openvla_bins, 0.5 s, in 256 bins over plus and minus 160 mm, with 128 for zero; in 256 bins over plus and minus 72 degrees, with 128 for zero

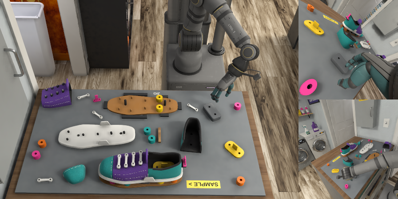R 301 -10 1442, -2 66 75, -86 37 -35, 42, tips 13 12 105, 18 67 105, 3 66 105. Base. Camera 1997, 1 -67 -75

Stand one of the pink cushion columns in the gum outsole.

167 140 135 128 128 128 133 128 128 128 128 128 128 128 128 128 128 128 128
